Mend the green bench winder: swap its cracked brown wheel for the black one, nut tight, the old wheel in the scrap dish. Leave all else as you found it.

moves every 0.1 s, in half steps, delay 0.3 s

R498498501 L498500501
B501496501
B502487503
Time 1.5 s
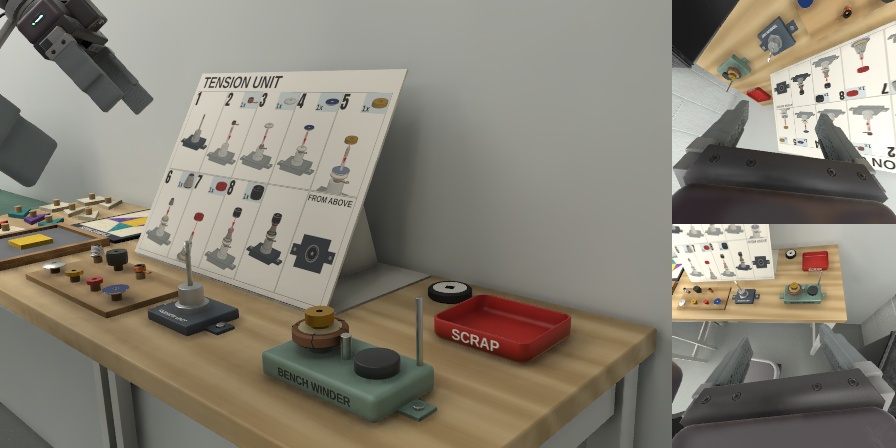C513 R447511349542566562583499444094e415406327 L440509449565575489504510599094e373403447

B504474506
B506461510
B508451512
B510444514
B511441515
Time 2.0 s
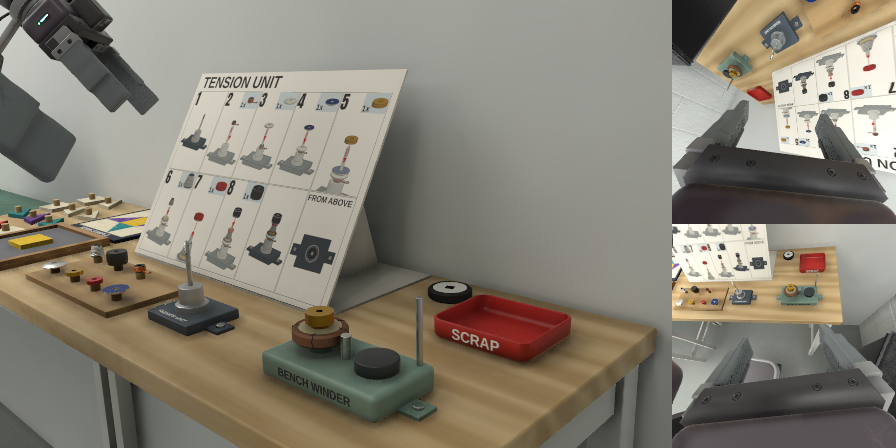C513 R452511347542566562584498445094e420406324 L444509446565575490503511599094e377404443

B510440515
B509443514
B509449512
B507458510
B505469508
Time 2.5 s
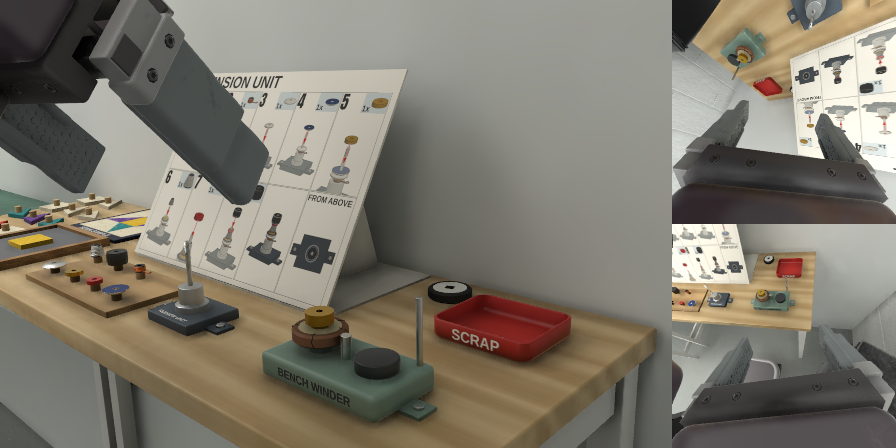C513 R479511330538566565587499450094e446406307 L466509430565575494498510599094e397404425

B503482505
hold
hold
hold
hold
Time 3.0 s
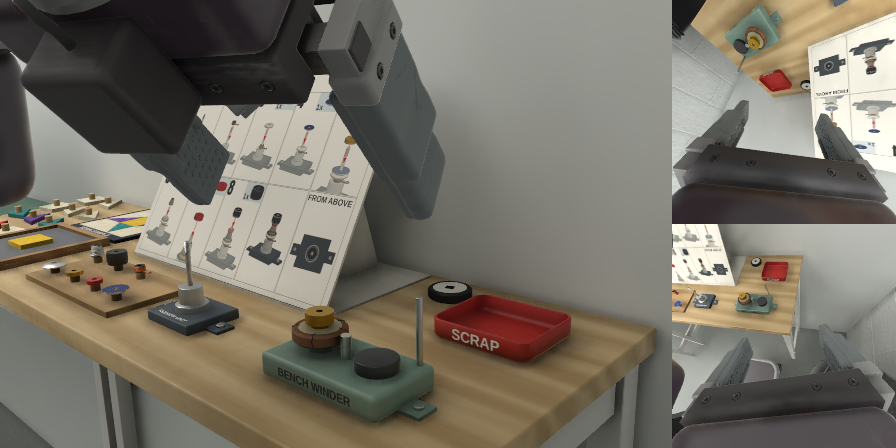C513 R494512322536566566588499453094e464405298 L478509421565576496495510599094e411403413

hold
hold
hold
hold
hold
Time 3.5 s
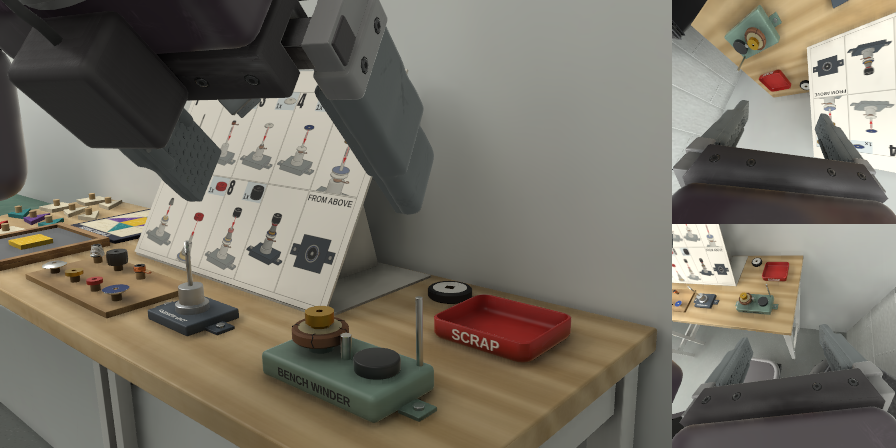C513 R493511323536566566588499453094e464406297 L477509422566575496495510599094e411404413

hold
R507506513497496502500 L502506496512512503500
R519512526495490506494 L507514490526524506493
R531520542491484509500 L513524483541540509500
R541526557489482508495 L515532479552554514493
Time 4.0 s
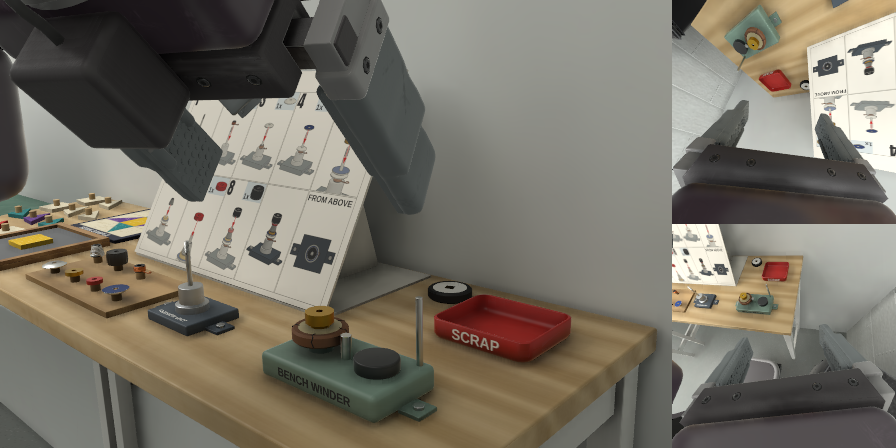C513 R493511323536566566588499453094e464406297 L477509422566575495495510599094e411404413

R548530569485482511500 L515536477556564519500
R552530576483484510494 L514536475552568521495
R555530576483490507500 L513536473546570523500
R556528573484494505495 L511534475540568525495
R545524559487498502500 L510526480528554522500
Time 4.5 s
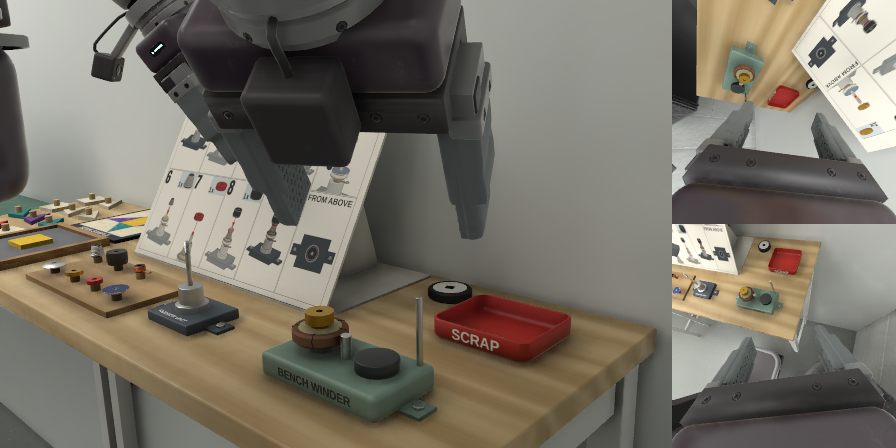C513 R504519337519576562594503467076e477407307 L481517416555584503541470586077e414409408

R533518543490500500500 L507518485517540517500
R527516534492502499500 L503514488512534513500
R524516532493502500500 L503514488512534513500
R515510521 L501510492509522509500
R506502508499500498500 L500502497502508503500
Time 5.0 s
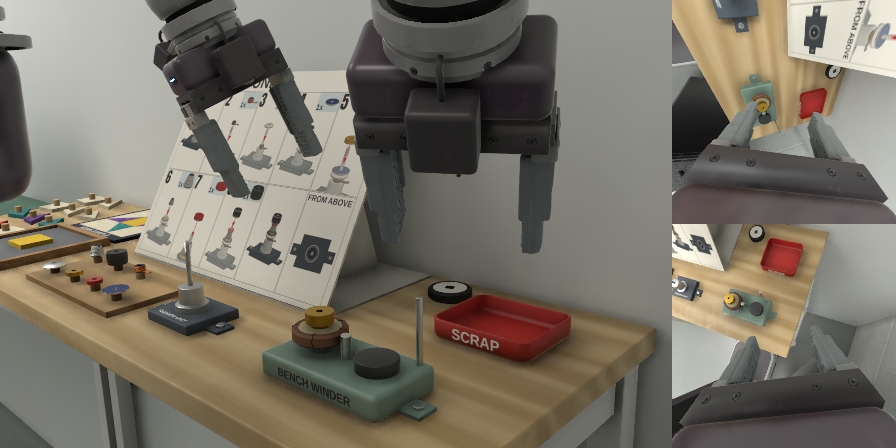C513 R516526352513584553595503470072e489410323 L485525411539592504582463544072e426412404

hold
L496496498
hold
hold
R500500503500500500496 L500500500500502500495
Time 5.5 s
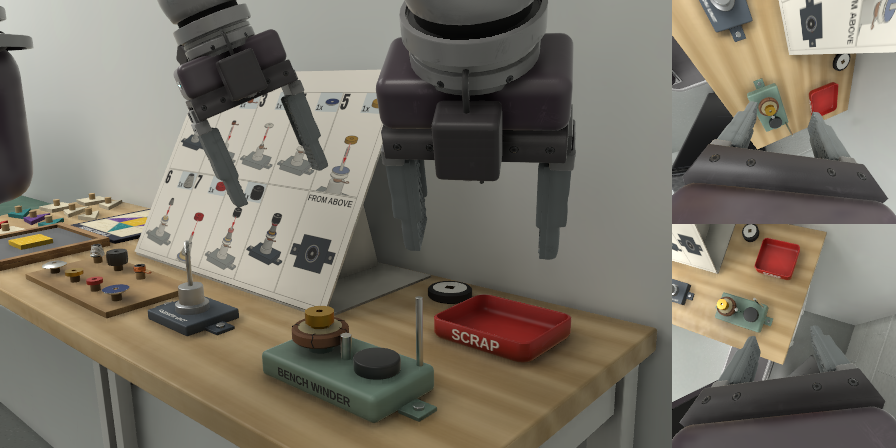C513 R519528356514585550595503470072e491412328 L485527409534594503589466530072e433411404

R509510513497502500500 L501506494505518506500
R521522529493502500500e518518529 L504516485509540516500e518518494
R529528536492502499500e517524537 L510522480511554522495e523528491
R525526531493504497500 L510532476508566529500e524540492
R518514524494504499500 L513530461506586532495e536544489
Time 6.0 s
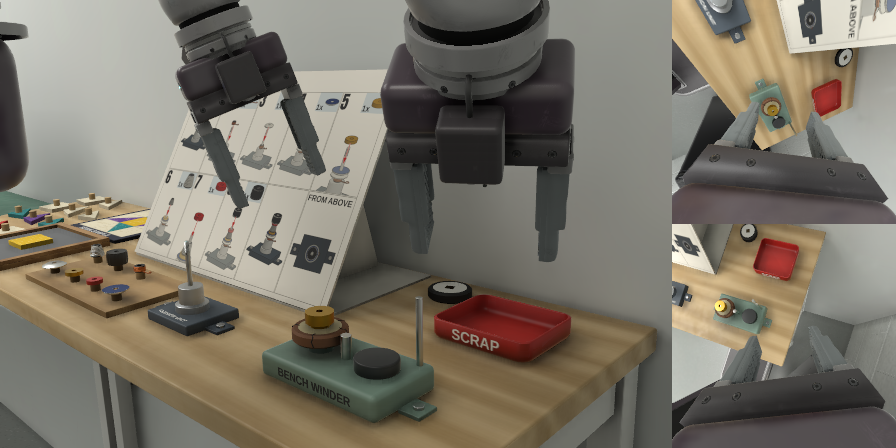C513 R520529357514586550595502469068e493413329 L485527408533594503591467526067e435411404

R507508513 L515538452507596530500e541552482
L516536464506588523495e539550482
L515536469506584518500e535550484
L513534473503580515500e530548483
L509526481501562509500e519536486
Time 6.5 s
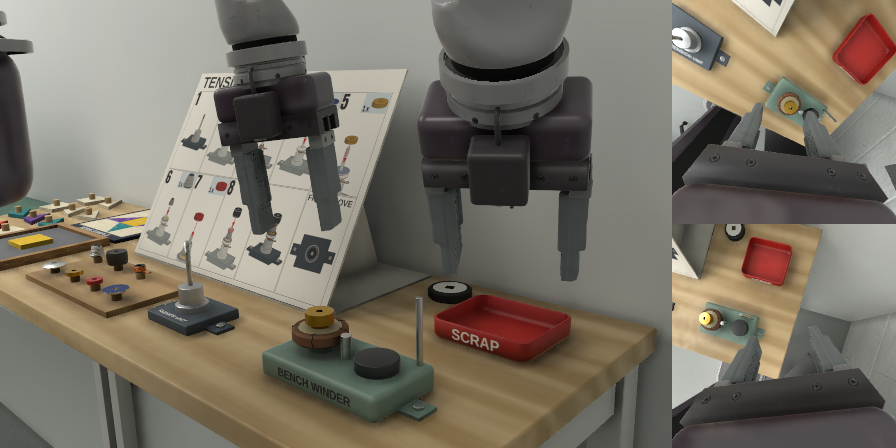C513 R526535364515589544594500467068e496417336 L489536401511599500589490456052e443421401

L506516488501540504500e514524492
L503506493498520501500e506512495
L500500497500508500497
L497500500500504500497
hold
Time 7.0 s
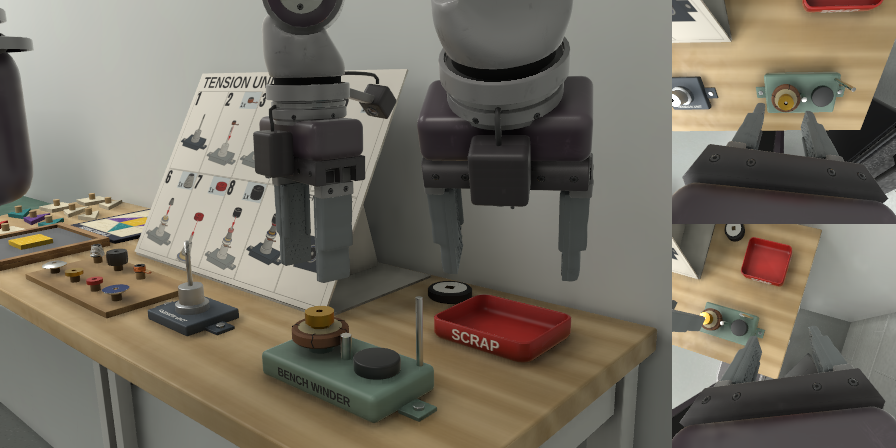C513 R526535364515588544594500467068e496417336 L493544395500600500553500415052e449432397

hold
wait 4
R494496499 L494498499
L494496499
hold
hold
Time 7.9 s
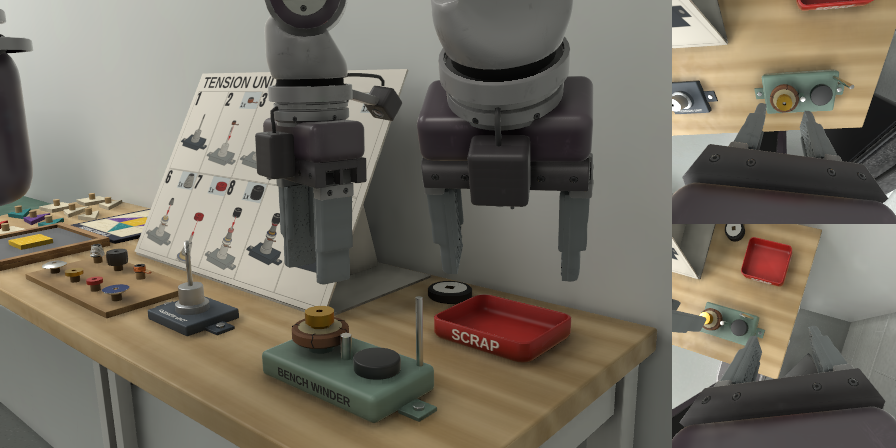C513 R526535364515588544594500467068e496417336 L493544395500600500551500414049e450432397

L497500500500500500489
L498506501
L498516501
L498528501
L500536500500498497500
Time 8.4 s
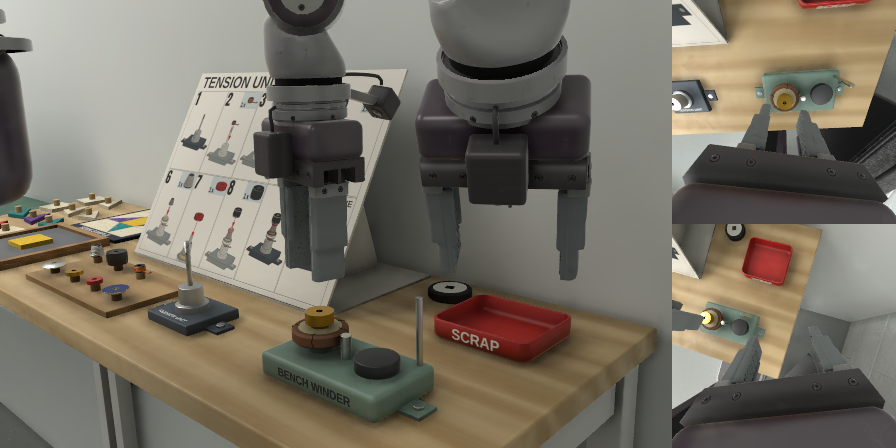C513 R526535364515588544594500467068e496417336 L493544395500600500551500414039e450432396

L499534498
L497530500
L497522500
R496498501 L498518501
hold
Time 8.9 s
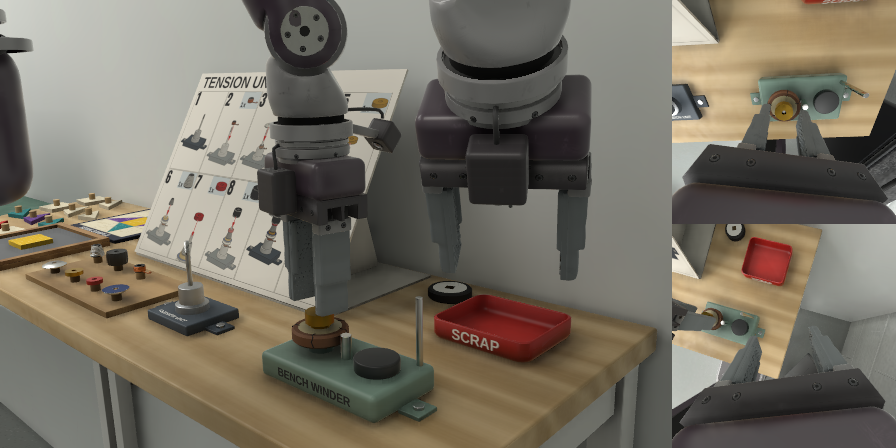C513 R526535364515588544594500467068e496417336 L493552395500600500552500414038e452438396

hold
hold
L497498500500500500462
hold
hold
hold
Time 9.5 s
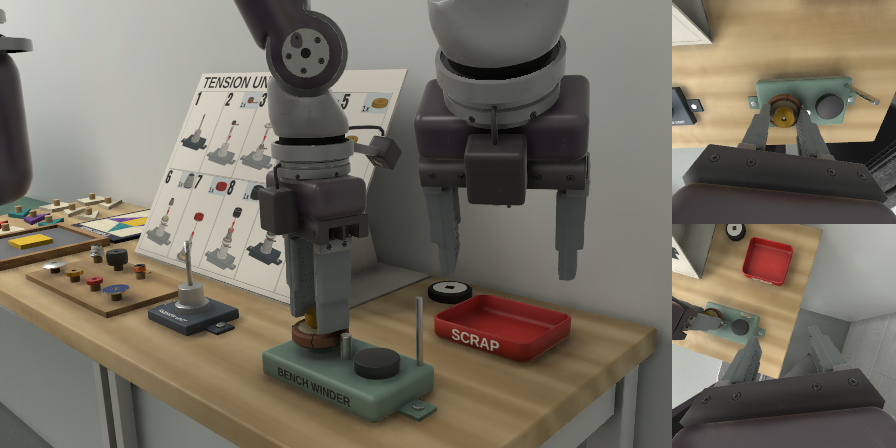C513 R526535364515588544594500467068e496417336 L493556395500600500552500414038e454441396

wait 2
L497498500500456500500
L497498500500412500500
L497498500502394499500
L497498500503394500500
L497498500500394500500
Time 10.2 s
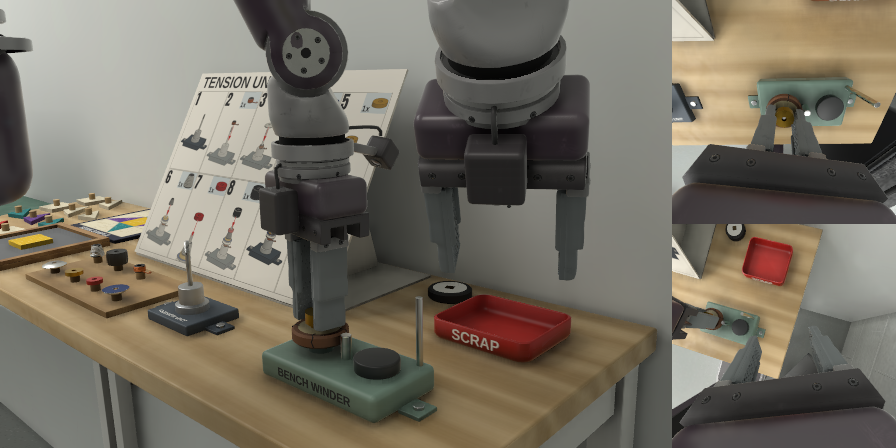C513 R526535364515588544594500467068e496417336 L493556395500600500561500421025e454441396

L496498501500394500500
L496498501500394500500
L496498501501394502500
L496498501501394502500
L494498499500394500500
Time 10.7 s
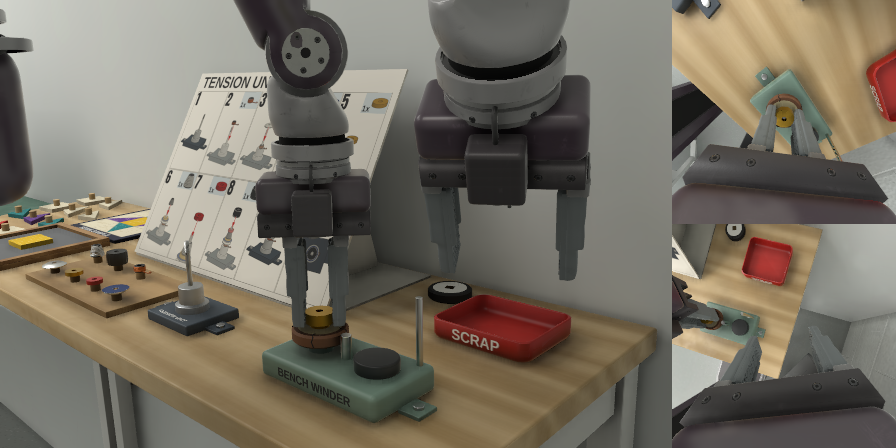C513 R526535364515588544594500467068e496417336 L493556395501600500600499497024e454441396

L494498499501394502500
L494498499501394502500
L494498499501394502500
L494498499501394502500
L494498499503394500500
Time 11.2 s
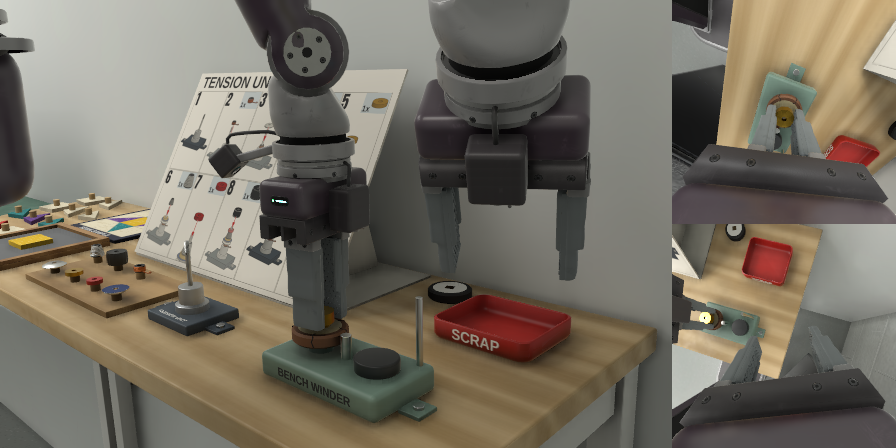C513 R526535364515588544594500467068e496417336 L493556395501600500558500581024e454441396

L493498497503394500500
L493498497501394502500
L493498497500396500500
L493498497500396500500
L493498497501394502500
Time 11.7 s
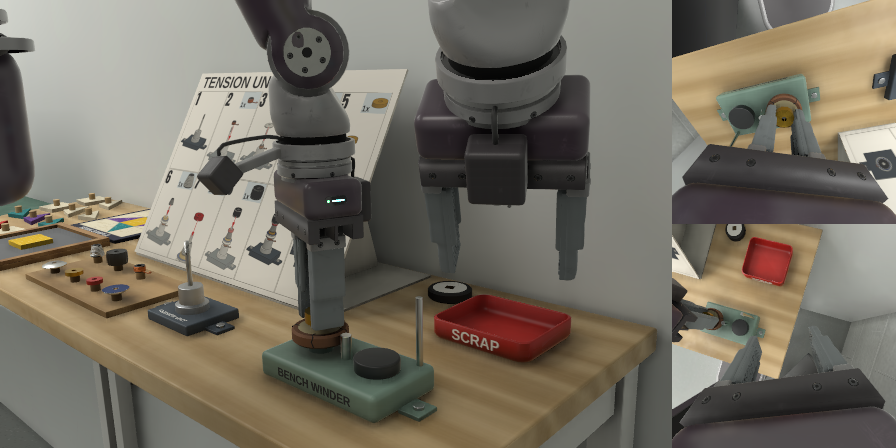C513 R526535364515588544594500467068e496417336 L494555395501600500455500589024e453441396

L495498496501394502500
L495498496500394500500
L495498496500394500500
L495498496501394502500
L495498496500394500500
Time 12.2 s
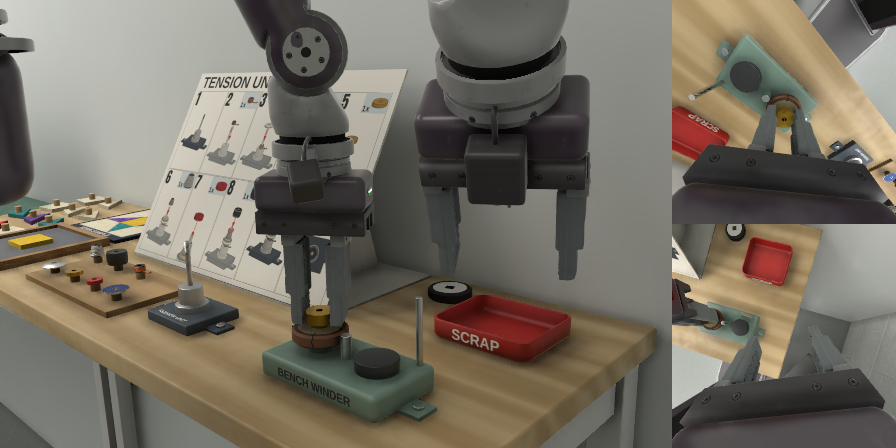C513 R526535364515588544594500467068e496417336 L493555396501600500401501513024e453441396

L496498495500394500500
L498498497500394500500
L498498497500402500500
L498498497500438500500
hold
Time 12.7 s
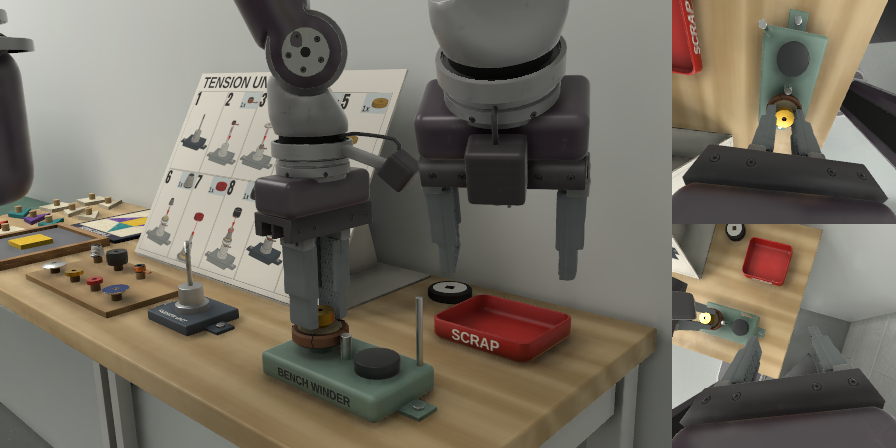C513 R526535364515588544594500467068e496417336 L493555395500600500427500432024e453441396

hold
L498498497500500500500
hold
hold
L498498497500502500510
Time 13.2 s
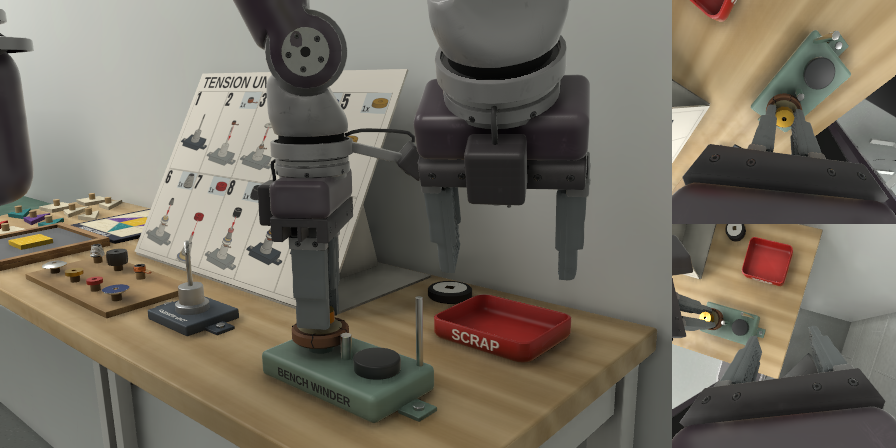C513 R526535364515588544594500467068e496417336 L493555395500600500476500403024e453441397

hold
L497498500500508500500
L497498502500544500500
L497498502500582500500
L498498501500602500500
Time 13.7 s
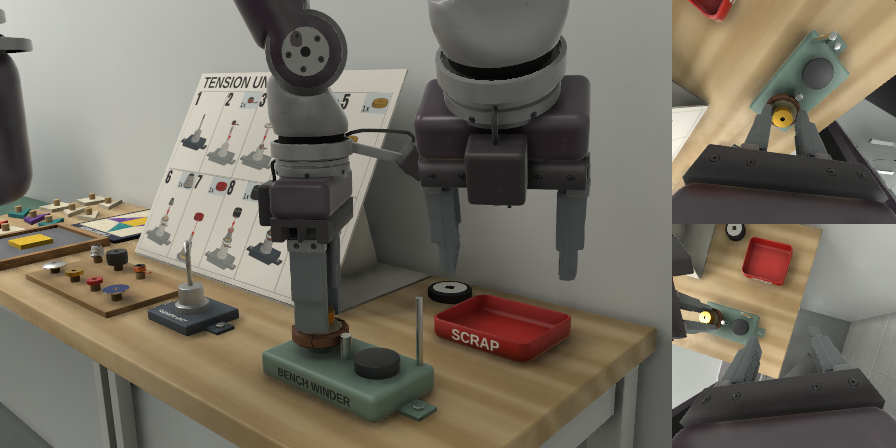C513 R526535364515588544594500467068e496417336 L493555395500600500476500403034e453441396

L499500498500606500500
L497500500497606500500
L497498500497606500500
L498496501500606500500
L497498500500606500500
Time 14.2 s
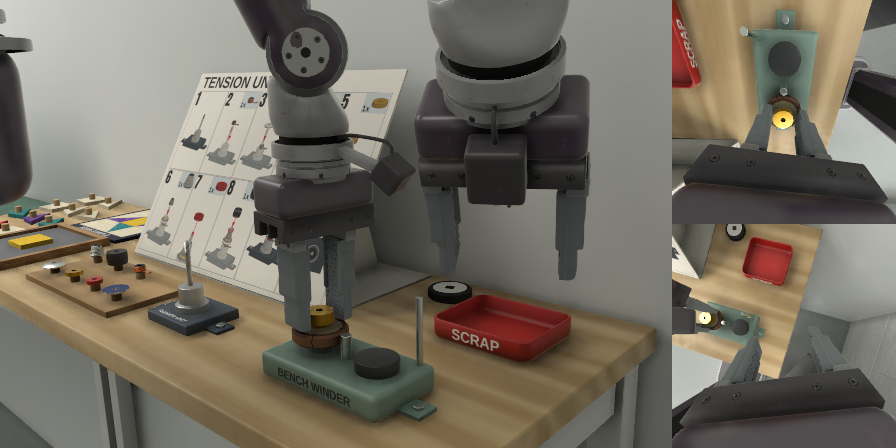C513 R526535364515588544594500467068e496417336 L493556395500600500413500450034e453441396

L497498500498606501500
L497498500497606500500
L497498500499606498500
L497498500500606500500
L497498500500606500500
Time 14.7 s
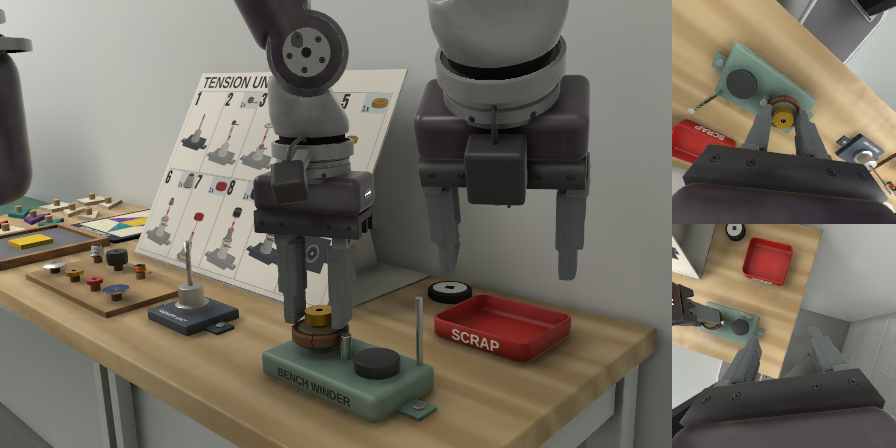C513 R526535364515588544594500467068e496417336 L493555395500600500410500544034e453441396

L497498500498606501500
L498498501498604501500
L497498502500604500500
L496498501499606498500
L497498500499606498500
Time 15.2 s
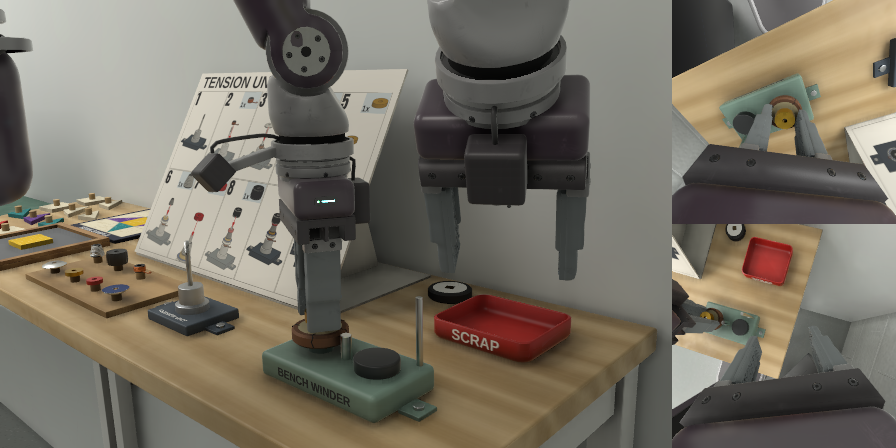C513 R526535364515588544594500467068e496417336 L493555395500600500487500599034e453441396

L497500500500606500500
L497498500500598500500
L497498500500562500500
L498498501500524500500
hold
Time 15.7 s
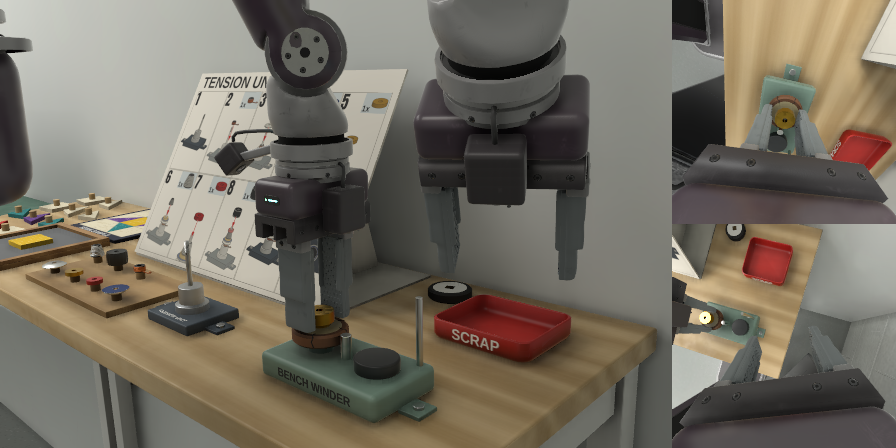C513 R526535364515588544594500467068e496417336 L493556395500600500575500566034e453441396

L497498500500500500466
hold
L497498500
hold
L494498499500492500500
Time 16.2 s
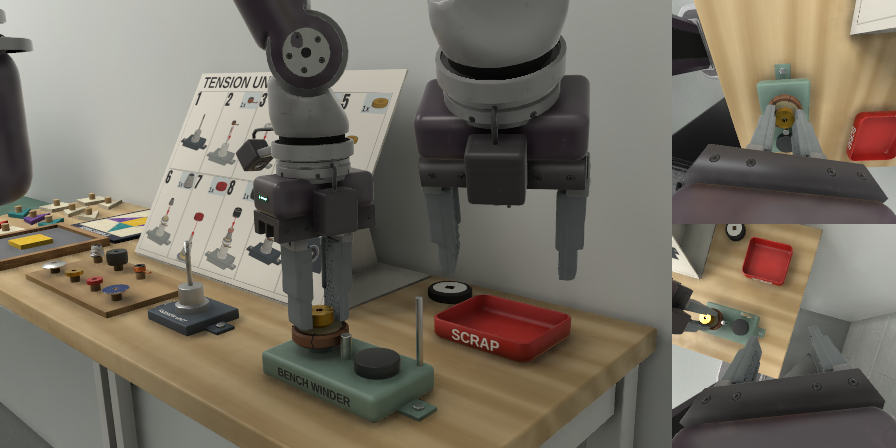C513 R526535364515588544594500467068e496417336 L493555395500600500586500551024e453441396

L494498499500456500500
L494498499500416500500
L494498499500396500500
L494498499500392500500
L494498499500392500500
L494498499503392500500
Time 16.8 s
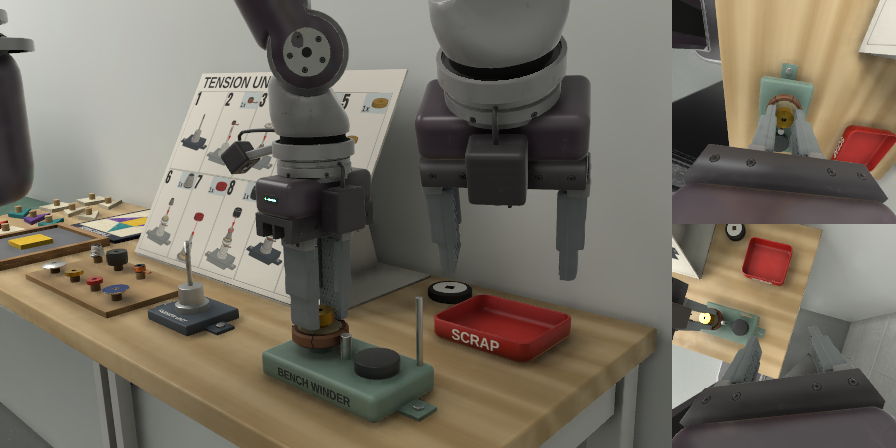C513 R526535364515588544594500467068e496417336 L493555395500600500567500575024e453441396

L494498499503392500500
L494498499501392502500
L494498499500392500500
L496498498500394500500
L496498498501392502500
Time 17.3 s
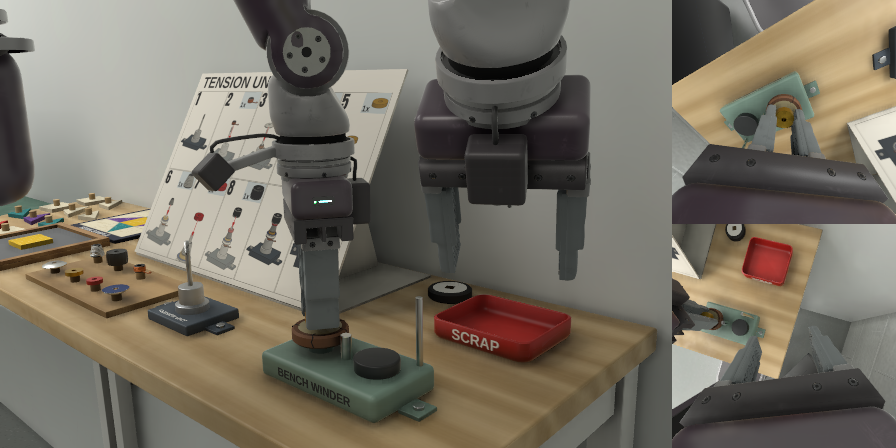C513 R526535364515588544594500467068e496417336 L493555395500600500475500597024e453441396

L496498498501392502500
L496498498501392502500
L496498498503392500500
L496498498503392500500
L496498498500392500500
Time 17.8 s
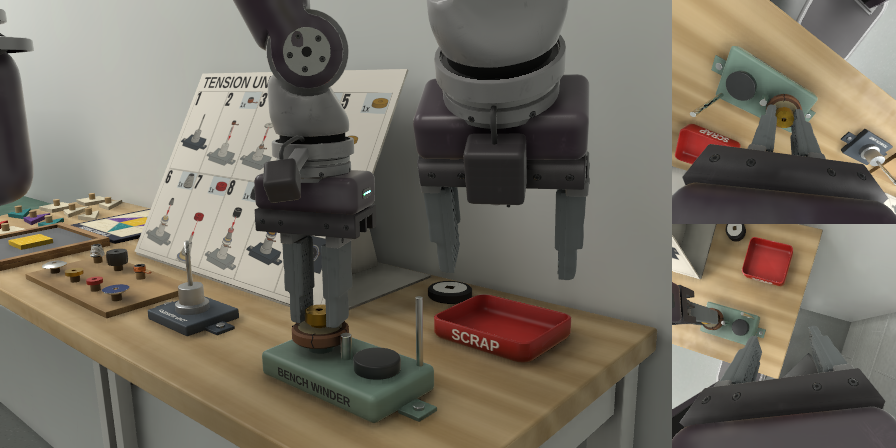C513 R526535364515588544594500467068e496417336 L493555395500600500409501542024e453441397

L496498498500394500500
L496498498500394500500
L496498498500392500500
L496498498500398500500
L496498498500436500500
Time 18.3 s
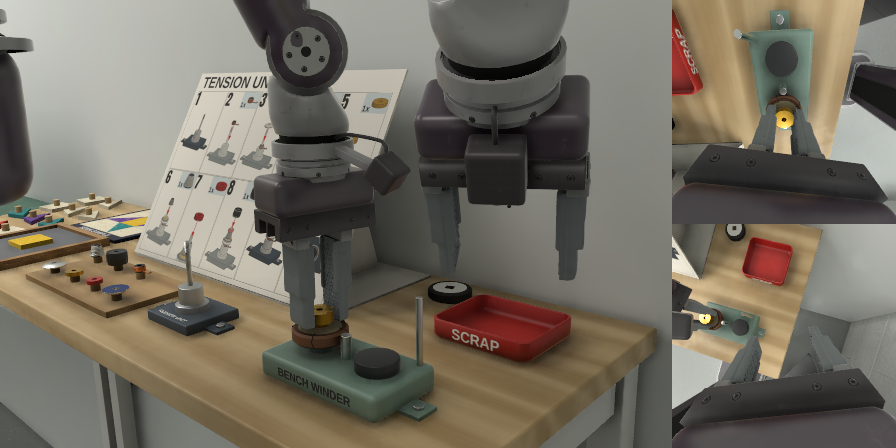C513 R526535364515588544594500467068e496417336 L493555395500600500415500448024e452441396

L496498498500476500500
hold
hold
L496498498500498500510
hold
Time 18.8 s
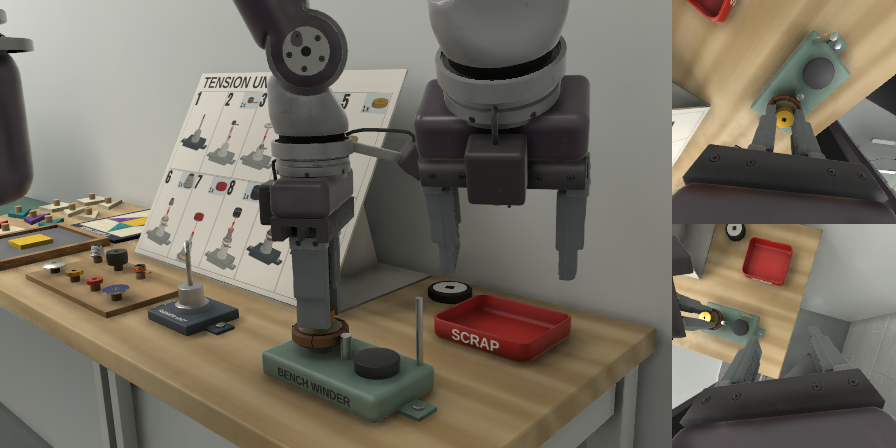C513 R526535364515588544594500467068e496417336 L493555395501600500475500403024e452441397

hold
hold
L498498501500508500500
L498498501500544500500
L497498500500582500500
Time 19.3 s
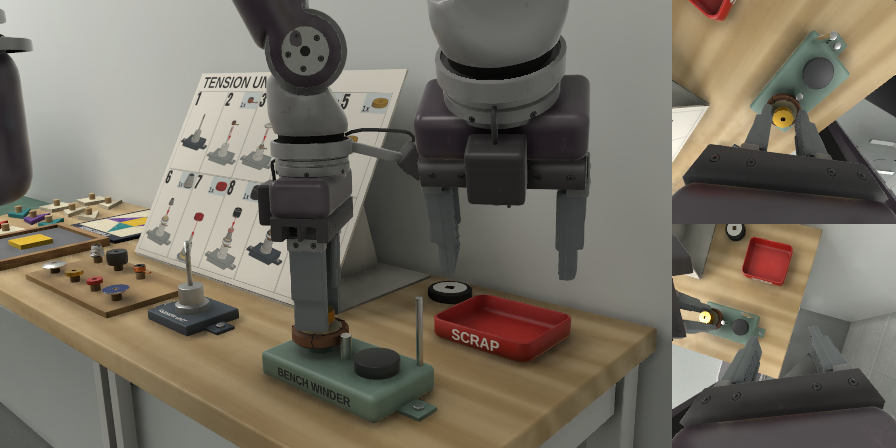C513 R526535364515588544594500467068e496417336 L493555395500600500476500403034e452441396

L497498500500602500500
L497498500500606500500
L498498501498606501500
L498498501497606500500
L496500501497606500500
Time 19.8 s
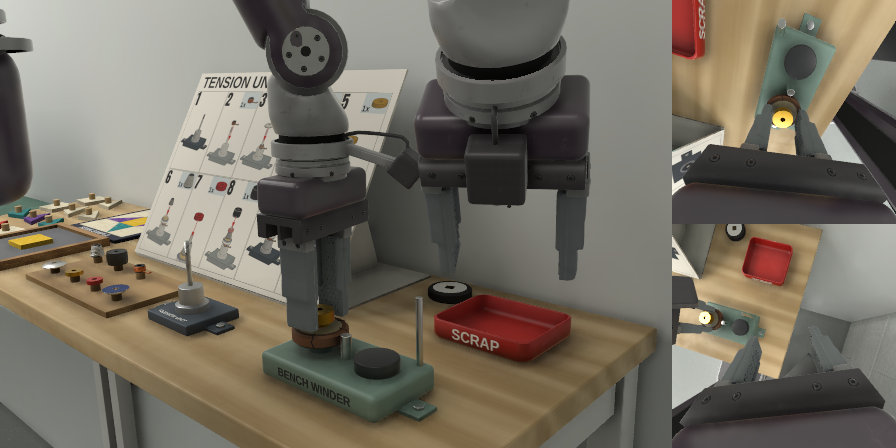C513 R526535364515588544594500467068e496417336 L493555395500600500432500427034e452441396

L496498501500604500500
L497498500500604500500
L497498500500606500500
L497498500498606501500
L497498500498606501500
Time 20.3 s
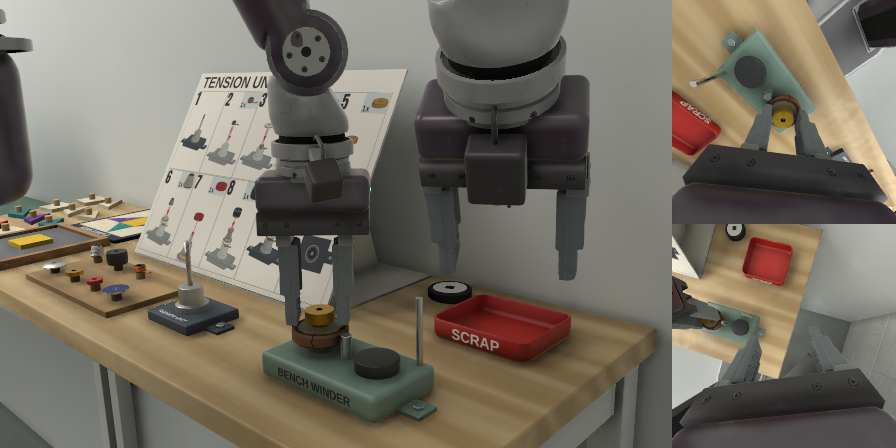C513 R526535364515588544594500467068e496417336 L493555395500600500400500507034e452441396

L498498501497606500500
L498498501499606498500
L498498501499606498500
L497498500500606500500
L497498500500606500500
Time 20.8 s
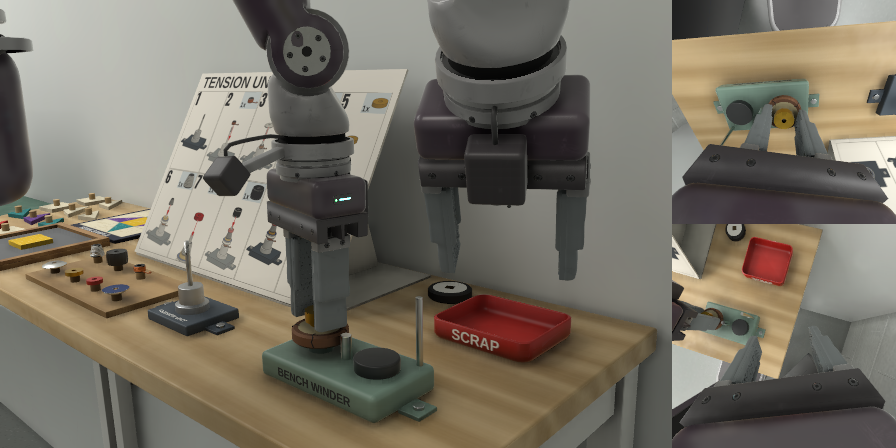C513 R526535364515588544594500467068e496417336 L493555395500600500459500591034e452442397

L497498500500606500500
L498498501500606500500
L498498501498606501500
L497498500498604501500
L497498500499604498500
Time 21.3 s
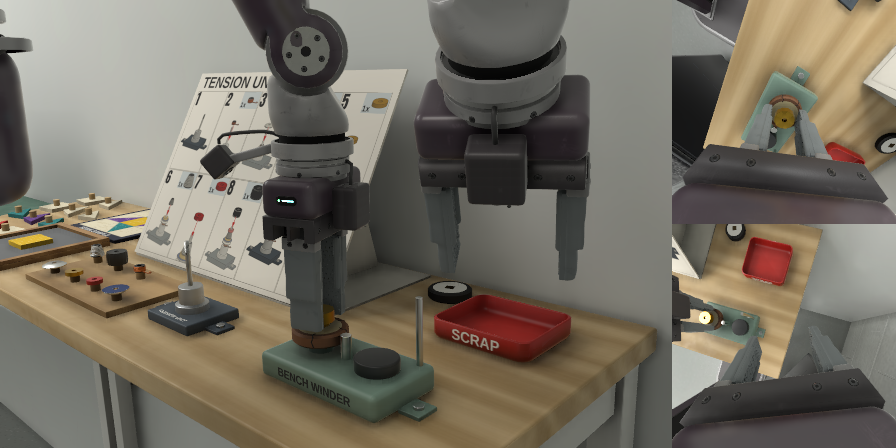C513 R526535364515588544594500467068e496417336 L493555395500600500553500585034e452442396

L497498500499606498500
L497498500500606500500
L497498500500606500500
L498498501497606500500
L498498501497606500500
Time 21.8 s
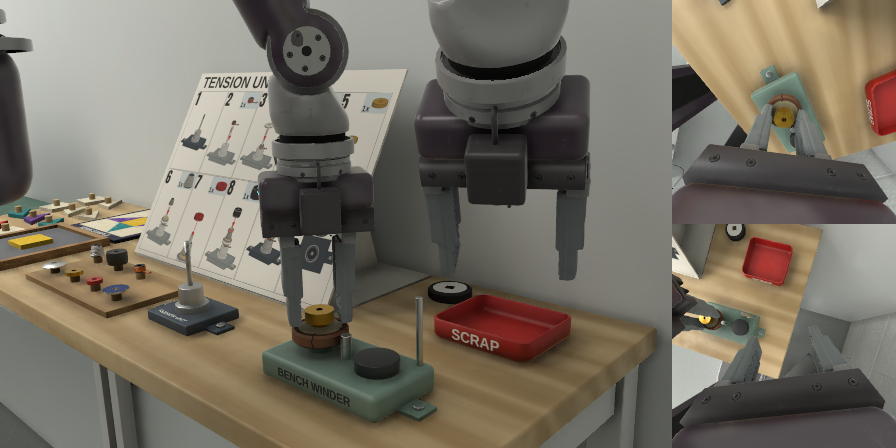C513 R526535364515588544594500467068e496417336 L493555395500600500600500503034e452442397

L497500500500598500500
L497498500500562500500
hold
L498498501499504498500
L497498500499500498466
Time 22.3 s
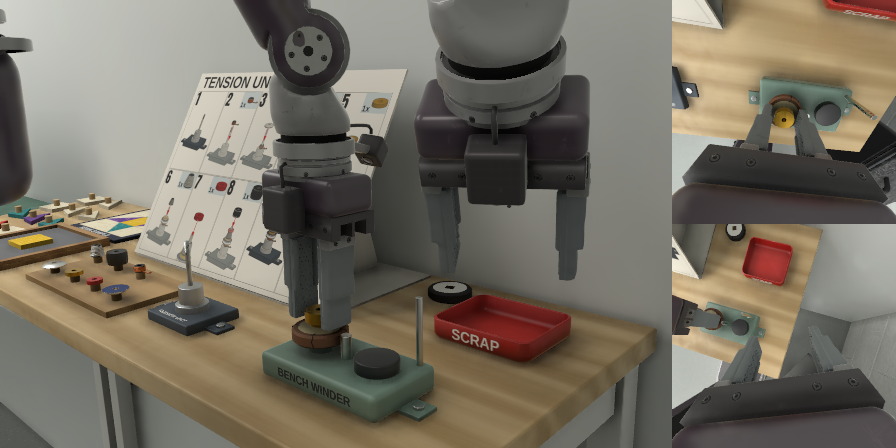C513 R526535364515588544594500467068e496417336 L493555395500600500560500420034e452442397

hold
L497498500
hold
L497498500500492500500
L497498500502456499500
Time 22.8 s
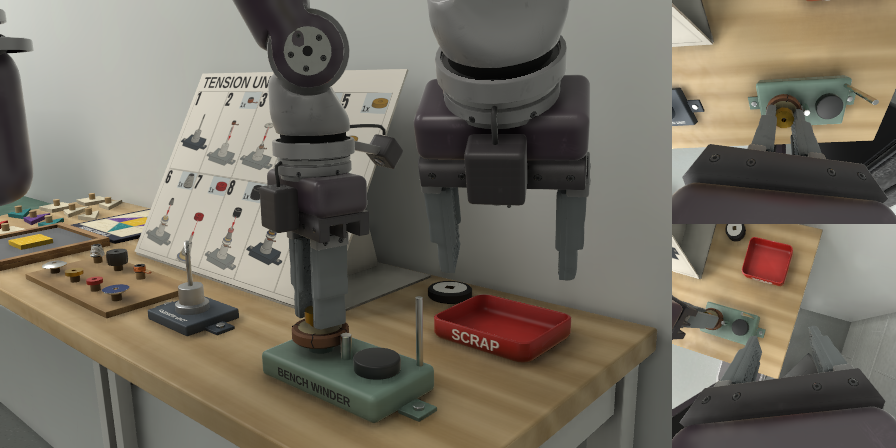C513 R526535364515588544594500467068e496417336 L493555395500600500551499414024e452442397

L497498500502418499500
L497498500501398502500
L497498500501394502500
L497498500503394500500
L497498500503394500500
